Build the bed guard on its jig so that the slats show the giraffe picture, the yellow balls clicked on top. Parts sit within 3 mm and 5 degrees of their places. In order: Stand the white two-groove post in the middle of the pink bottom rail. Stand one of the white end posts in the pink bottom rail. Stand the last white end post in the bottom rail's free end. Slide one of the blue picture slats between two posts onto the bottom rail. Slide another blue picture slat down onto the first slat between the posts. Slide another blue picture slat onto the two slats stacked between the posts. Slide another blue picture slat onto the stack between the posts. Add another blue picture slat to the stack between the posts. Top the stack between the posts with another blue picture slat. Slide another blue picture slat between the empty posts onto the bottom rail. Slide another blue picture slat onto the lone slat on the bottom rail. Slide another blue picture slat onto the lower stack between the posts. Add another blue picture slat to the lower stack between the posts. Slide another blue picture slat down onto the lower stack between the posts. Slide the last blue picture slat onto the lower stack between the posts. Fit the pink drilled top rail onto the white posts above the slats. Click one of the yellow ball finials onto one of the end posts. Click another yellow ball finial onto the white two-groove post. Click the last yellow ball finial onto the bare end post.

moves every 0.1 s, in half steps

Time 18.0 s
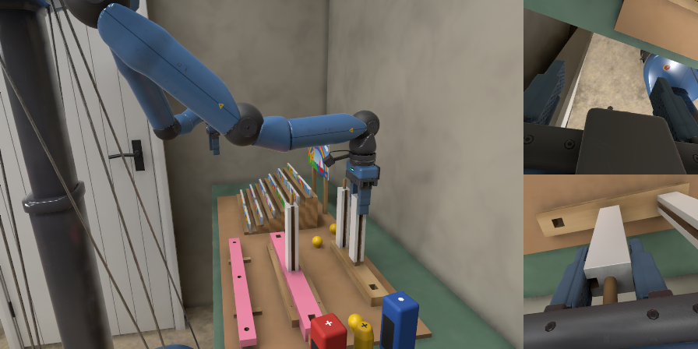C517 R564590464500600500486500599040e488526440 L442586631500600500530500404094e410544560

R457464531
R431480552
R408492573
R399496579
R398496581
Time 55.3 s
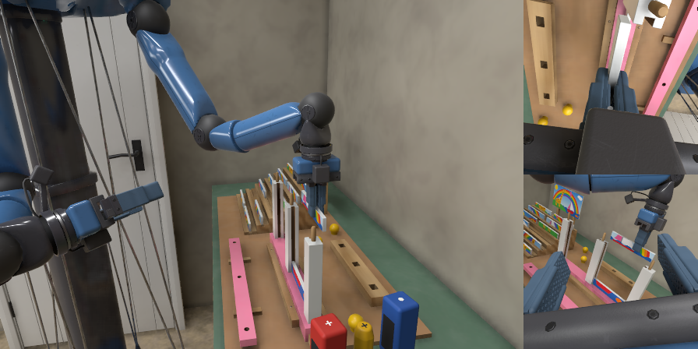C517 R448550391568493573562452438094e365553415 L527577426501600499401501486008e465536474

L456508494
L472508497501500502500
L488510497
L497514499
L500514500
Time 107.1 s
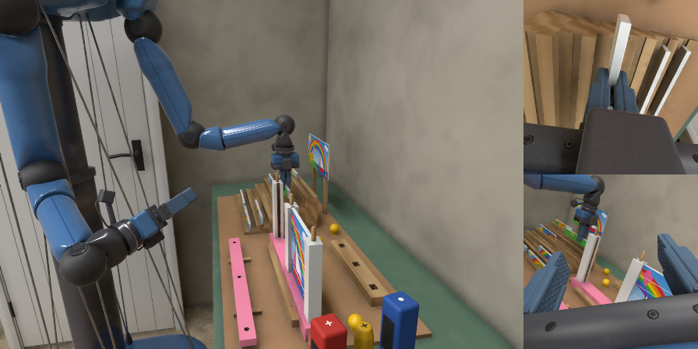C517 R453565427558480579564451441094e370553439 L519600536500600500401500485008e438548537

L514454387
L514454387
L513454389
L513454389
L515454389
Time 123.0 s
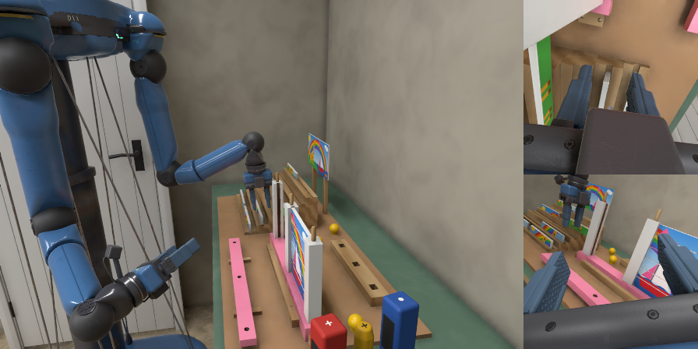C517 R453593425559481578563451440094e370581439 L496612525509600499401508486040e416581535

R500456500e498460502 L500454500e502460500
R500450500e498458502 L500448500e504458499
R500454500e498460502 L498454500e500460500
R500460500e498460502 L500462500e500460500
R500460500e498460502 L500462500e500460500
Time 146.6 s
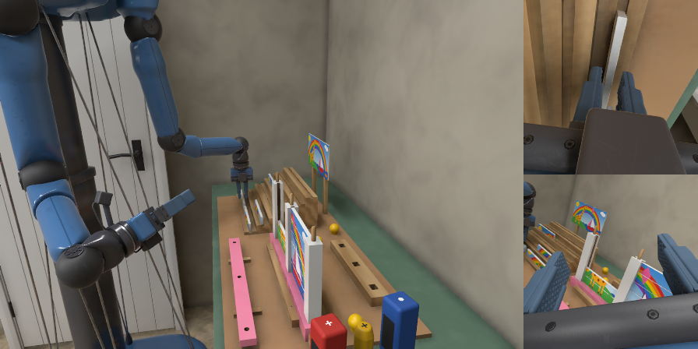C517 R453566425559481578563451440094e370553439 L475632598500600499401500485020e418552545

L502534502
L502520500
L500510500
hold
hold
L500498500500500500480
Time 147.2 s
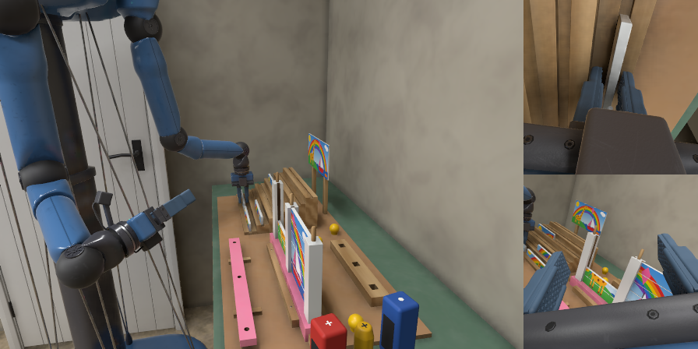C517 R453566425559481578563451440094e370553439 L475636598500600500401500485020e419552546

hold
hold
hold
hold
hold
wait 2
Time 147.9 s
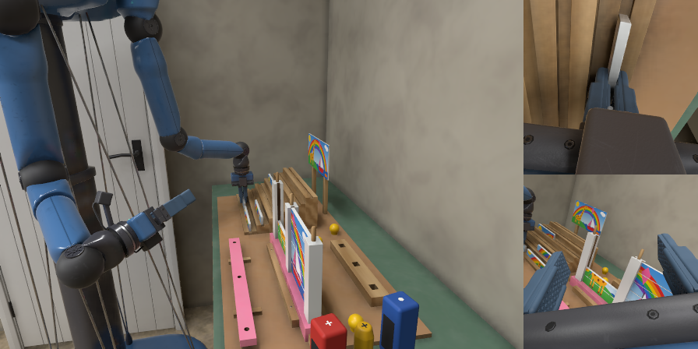C517 R453566425559481578563451440094e370553439 L475636598500600500401500485008e419552546

L500470498
L503438493
L521426471
L540428445
L556434424
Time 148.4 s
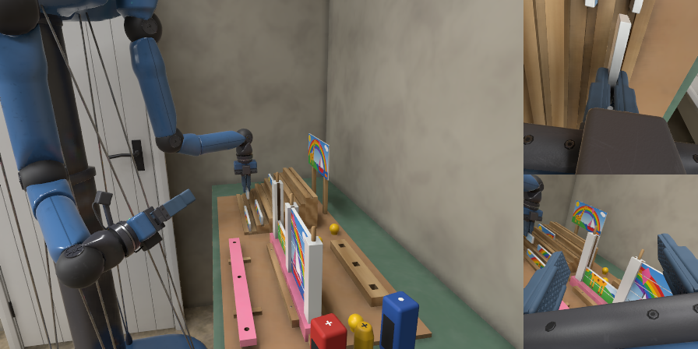C517 R453566425559480578563451440094e370553439 L481619589500600500401500485008e417553542

L566440413
L572444410
L571444408
L569442407
L569442407
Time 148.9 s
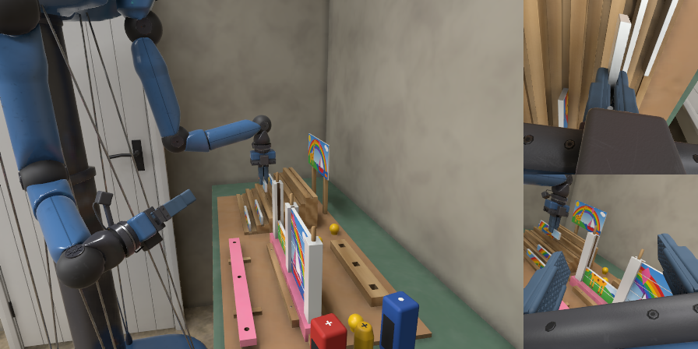C517 R453566425559481578563451440094e370553439 L500603564500600500401500485008e423552541

L567444405
L564446402
L557450395
L550454390
L538460384
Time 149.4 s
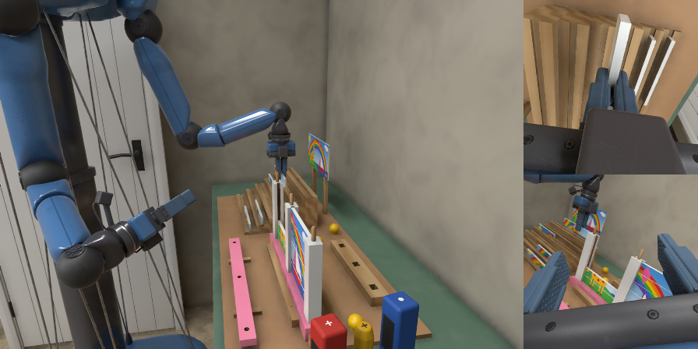C517 R453566425559481578563451440094e370553439 L516589536500600500401500485008e436549536

L531464380
L525470379
L521472378
L517472378
L517472378
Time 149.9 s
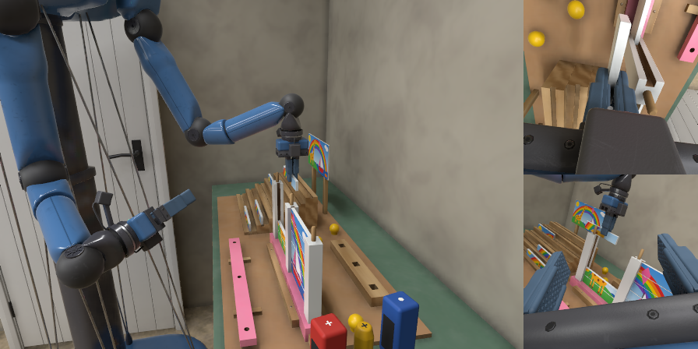C517 R453566425559481578563451440094e370553439 L522581502500600500401500485008e447544525

L519474380
L517476389
L512480416
L508486447
L504492471
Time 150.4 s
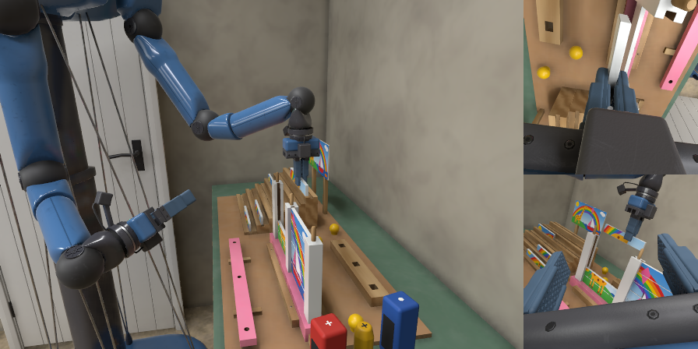C517 R453566425559480578563451440094e370553439 L526576479500600500401500485008e455537513

L501496485
L501498496
hold
hold
L477502496
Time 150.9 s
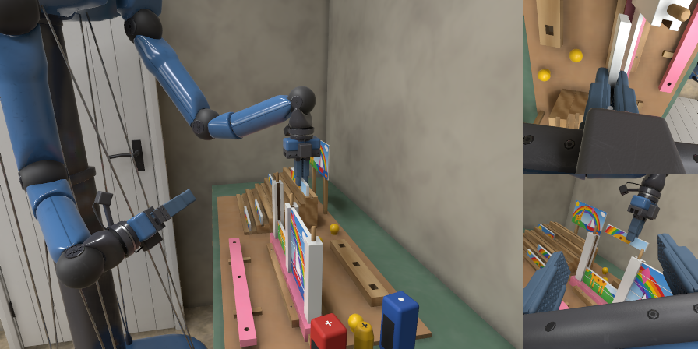C517 R453566425559481578563451440094e370553439 L525576477500600499401500485008e456536512

L454506493
L448508494
L456506496
L473510497
L487514498
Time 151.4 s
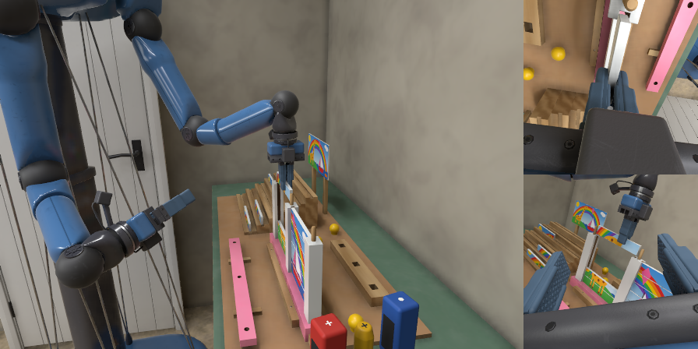C517 R452566425559480578563451440094e370553439 L515578475501600500401501485008e448541513

L498514498
L500512500
L500506500
hold
hold
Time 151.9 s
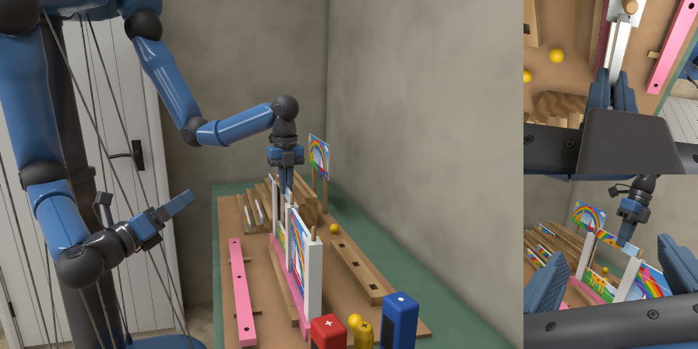C517 R453566425559481578563451440094e370553439 L515581475500600500401500485008e447542514

hold
hold
L500526500
L500554500
L500570500
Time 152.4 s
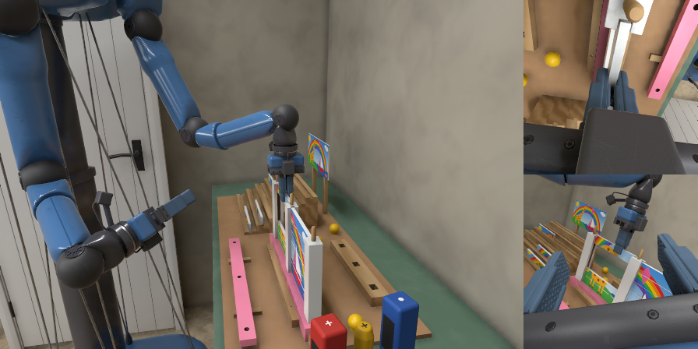C517 R453566425559481578563451440094e370553439 L515589475500600500401500485008e446542514

L500578500
L500582500
L500578500
L500560500
L498542500
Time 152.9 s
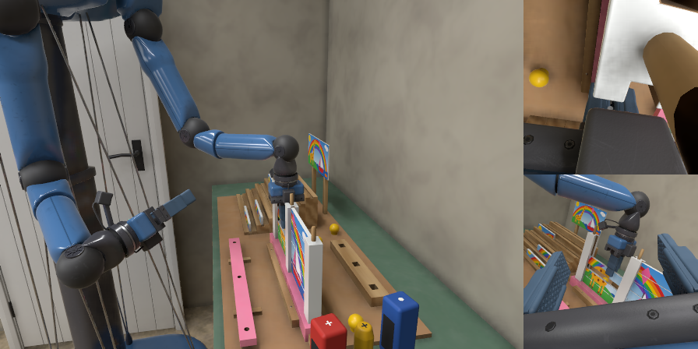C517 R453566425559481578563451440094e370553439 L515608475500600500401500485008e445543515

L498528500
L498518500500500500512
L500508500
hold
hold
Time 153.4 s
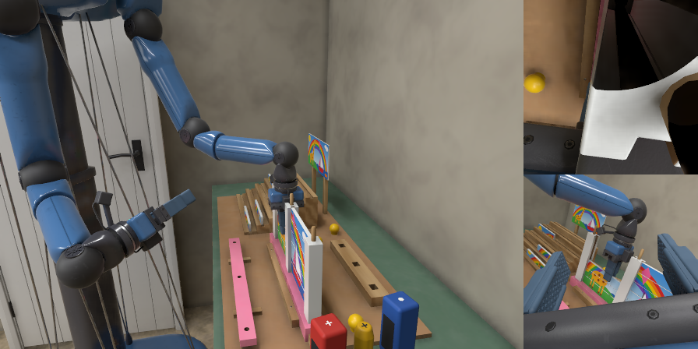C517 R453566425559481578563451440094e370553439 L514612475500600500401500485019e445543515

hold
hold
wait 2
L498474500
L492450500
L455456499
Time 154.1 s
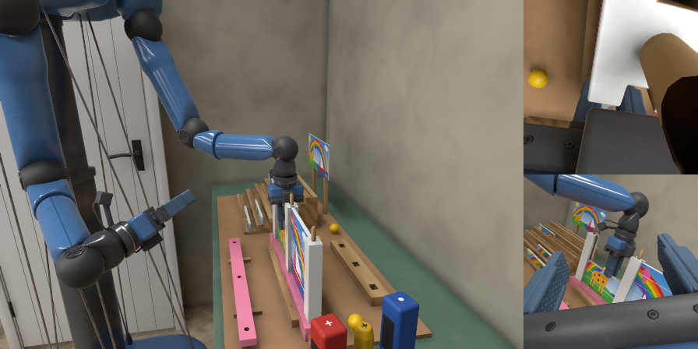C517 R453566425559481578563451440094e370553439 L514607475500600499401500485020e444543515

L415474503
L396484523
L402488550
L431492583
L465496611
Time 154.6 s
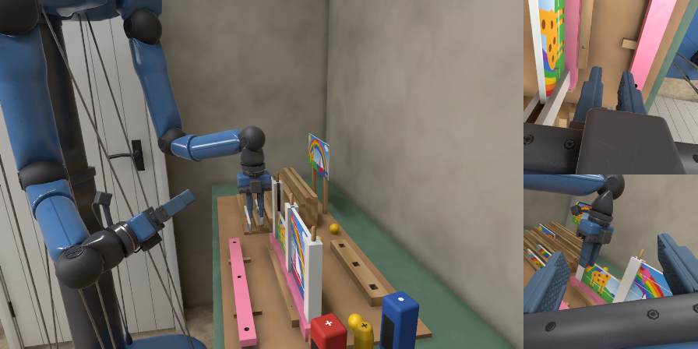C517 R453566425559480578563451440094e370553439 L492602483501600499401501485020e423552527

L481498622
L486500625
L490506624
L496518621
L503534618
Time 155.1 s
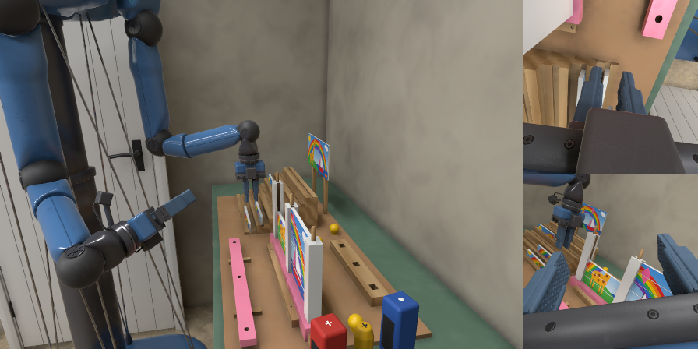C517 R453566425559481578563451440094e370553439 L488603519500600499401500485020e410553535

L510550612
L517562605
L521566594
L518554572
L512534549
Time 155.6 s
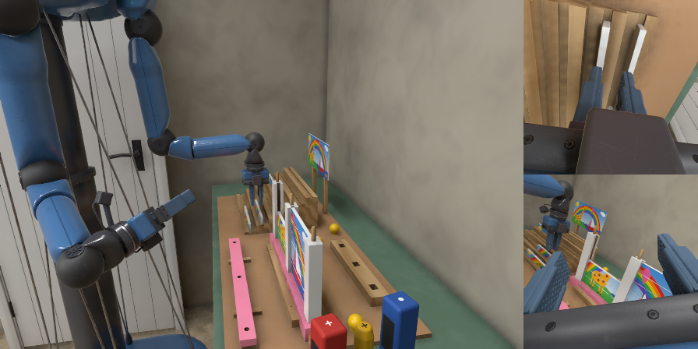C517 R453566425559481578563451440094e370553439 L492618545500600499401500485020e412553536

L505516525
L502504508
L500500500502500500500
hold
L500504500
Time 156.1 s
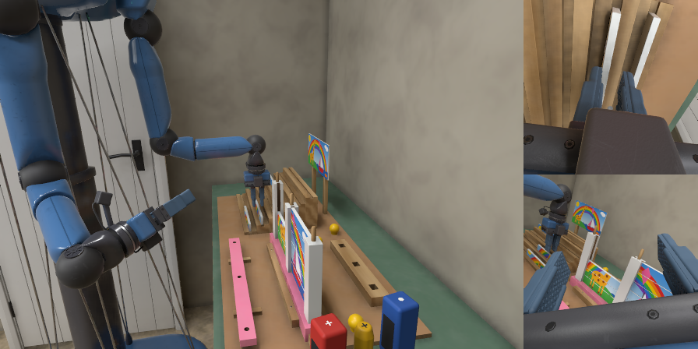C517 R453566425559480578563451440094e370553439 L492620548500600500401500485020e414553536

L504520501
L509538502
L508540500
L502534500
L500522500
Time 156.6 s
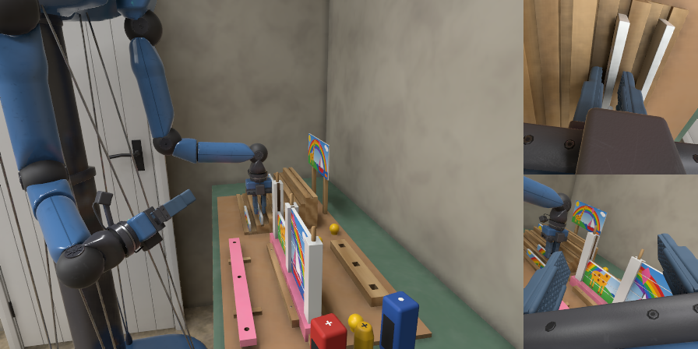C517 R453566425559481578563451440094e370553439 L494629548500600500401500485020e416553537

L500510500
hold
L500500500
L500500500500500500480
hold
hold
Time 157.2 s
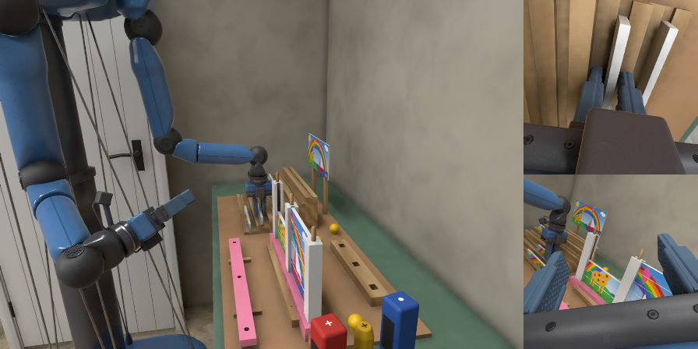C517 R453566425559481578563451440094e370553439 L494630548500600500401500485013e417553537

hold
hold
hold
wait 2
L500468500
L504434499
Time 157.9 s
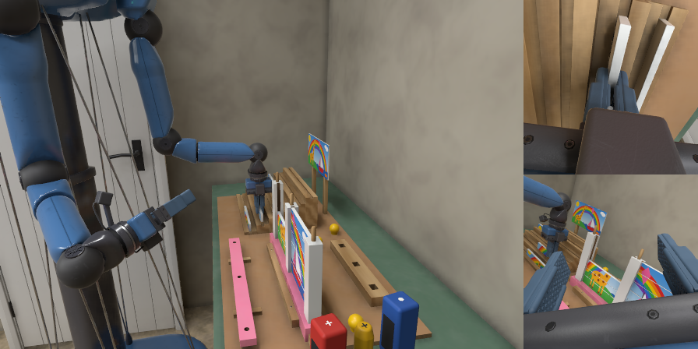C517 R453566425559481578563451440094e370553439 L494627548500600500401500485008e416553537

L524414495
L543406491
L562402486
L575402477
L573408457
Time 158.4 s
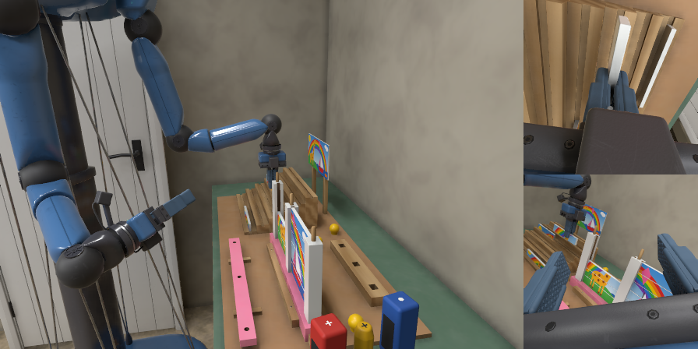C517 R453566425559481578563451440094e370553439 L509599544500600500401500485008e428551537

L564418434
L547436409
L533452389
L523466379
L518472376
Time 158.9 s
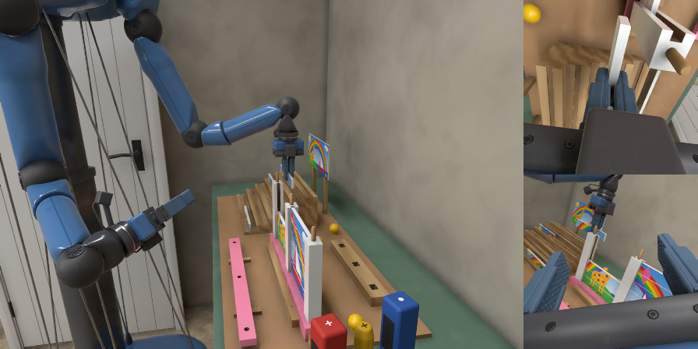C517 R453566425559481578563451440094e370553439 L520584516500600500401500485008e443546530

L518474376
L519474378
L519474380
L517476389
L511480414
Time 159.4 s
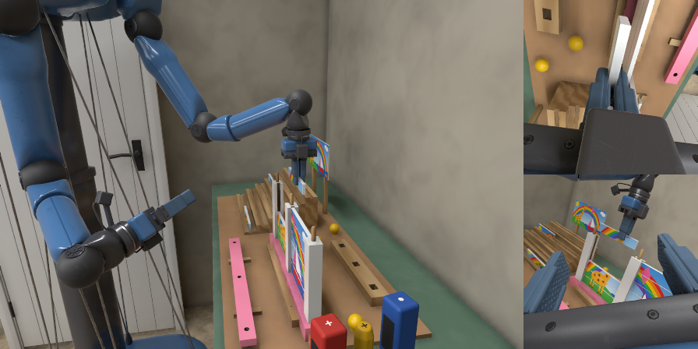C517 R453566425559481578563451440094e370553439 L525578483500600500401500485008e453539516

L507486444
L504492469
L503496485
L501498496
hold
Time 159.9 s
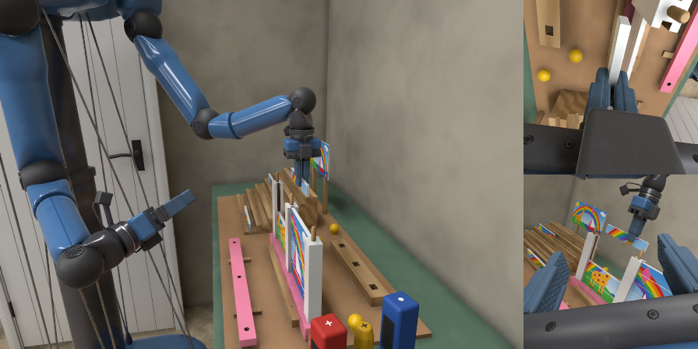C517 R453566425559481578563451440094e370553439 L526576477500600500401500485008e456536511

hold
hold
L477502496
L454506493
L450508494502502500500
L458508496
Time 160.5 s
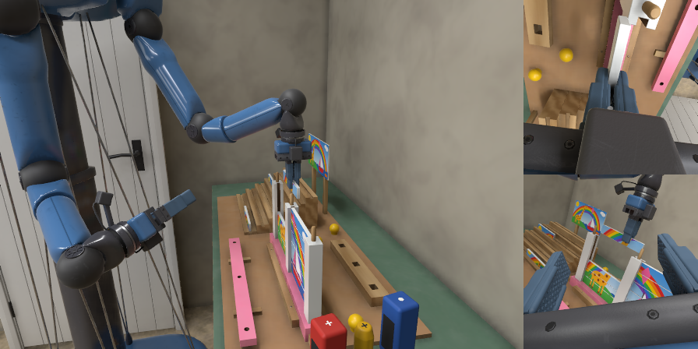C517 R453566425559481578563451440094e370553439 L518577475500600500401501486008e450539512

L473510495500500500500
L487512498
L498512500
L500512500
L500508500
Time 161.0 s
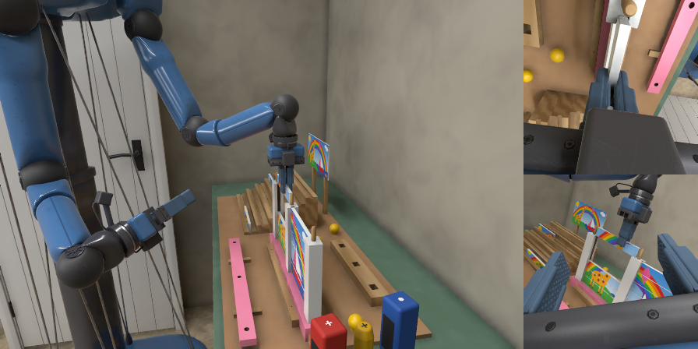C517 R453566425559481578563451440094e370553439 L515581475500600500401500486008e447541513

hold
hold
hold
hold
L500526500
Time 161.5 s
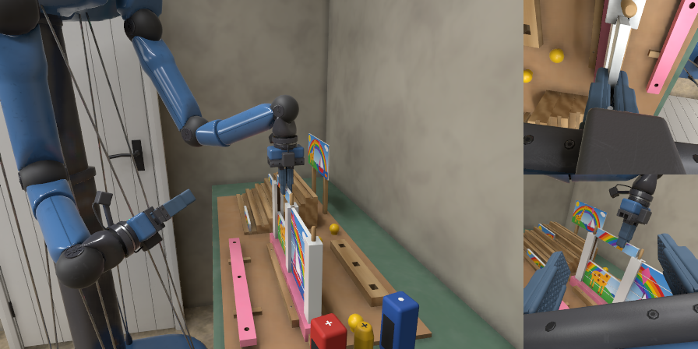C517 R453566425559481578563451440094e370553439 L515581475500600500401501486008e447541513

L500556500
L498574500
L500578500
L500564500
L500546500
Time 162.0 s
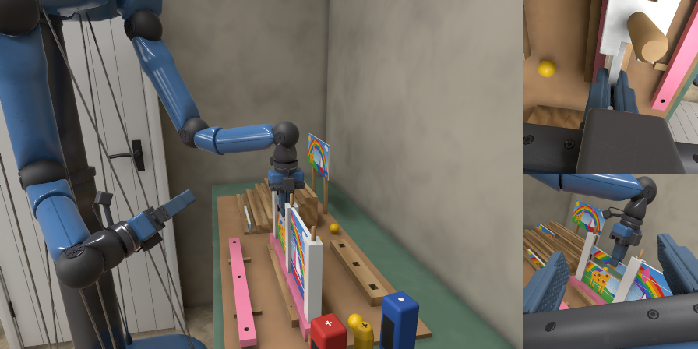C517 R453566425559481578563451440094e370553439 L515599475500600501401500486008e445543514

L500530500
L498520500500500500512
L498510500
hold
hold
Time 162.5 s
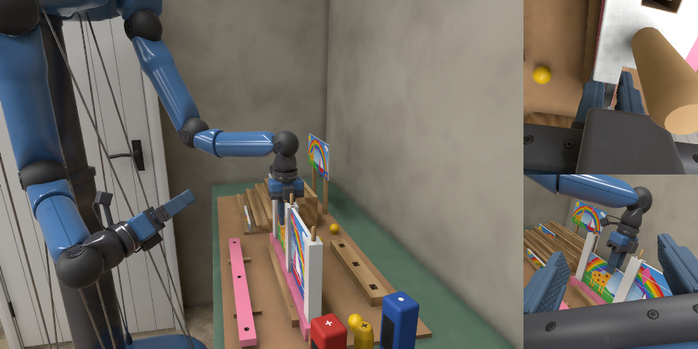C517 R453566425559481578563451440094e370553439 L515604475500600500401500486018e445543514

hold
hold
L498472502
L493448505
L470456522
L445476542
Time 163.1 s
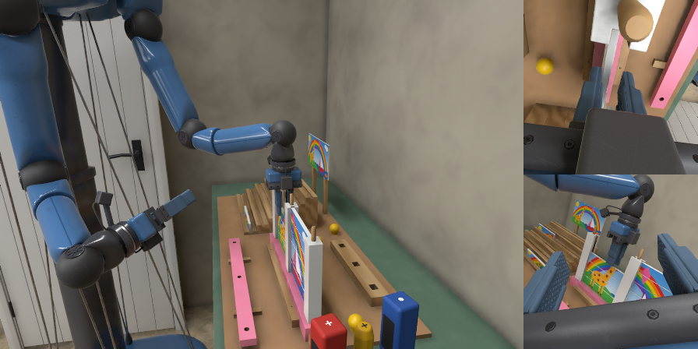C517 R453566425559481578563451440094e370553439 L512597477500600500401501486020e442544516

L436494556
L439508563
L446522568
L453530571
L460536573
